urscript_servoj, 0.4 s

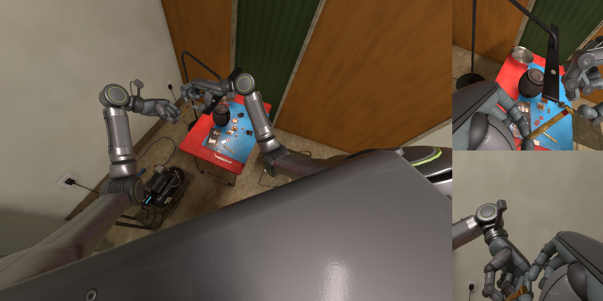R joints 29 9 106 66 -75 -8, 632 -41 361, -1 70 -72, 66 54 52, 10, tips 20 36 128, 21 76 129, 8 52 88, -12 48 79, -26 47 71. L joints 39 3 90 51 -103 35, 625 9 299, -54 -60 -59, -84 38 38, 0, tips 21 -43 127, 22 -64 130, 8 -53 75, -12 -51 67, -26 -50 61. Torso joints 531. Camera 120 -24 804, 49 -17 -85, -33 -94 0
servoj([0.5042, 0.1607, 1.8418, 1.1588, -1.3147, -0.1464]) # right
rq_move(232) # right
set_thumb([0.020, 0.036, 0.128]) # right
set_index([0.021, 0.076, 0.129]) # right
set_middle([0.008, 0.052, 0.088]) # right
set_ring([-0.012, 0.048, 0.079]) # right
set_little([-0.026, 0.047, 0.071]) # right
servoj([0.6743, 0.0540, 1.5684, 0.8873, -1.7982, 0.6030]) # left
rq_move(255) # left
set_thumb([0.021, -0.043, 0.127]) # left
set_index([0.022, -0.064, 0.130]) # left
set_middle([0.008, -0.053, 0.075]) # left
set_ring([-0.012, -0.051, 0.067]) # left
set_little([-0.026, -0.050, 0.061]) # left
set_torso([0.531])

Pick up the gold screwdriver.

servoj([0.4895, 0.0576, 1.7903, 1.0718, -1.3444, -0.2172]) # right
set_index([0.021, 0.075, 0.129]) # right
set_ring([-0.012, 0.048, 0.078]) # right
rq_move(254) # left
set_thumb([0.021, -0.050, 0.124]) # left
set_index([0.023, -0.057, 0.126]) # left
set_little([-0.025, -0.049, 0.061]) # left
